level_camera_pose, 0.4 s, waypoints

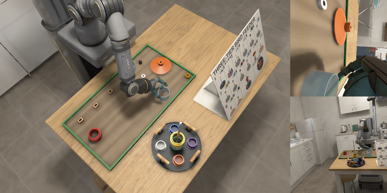R 24 948 530, 60 77 -23, 36 0 93, 44, tips 12 1 105, 13 78 106, 6 36 62. Base. Camera 1001, -6 88 47, 100 7 0
R506737383560577477536500593044t500500500i500500500m500500500 B500500500

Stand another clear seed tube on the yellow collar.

R506740382560577477536500593044m500500499
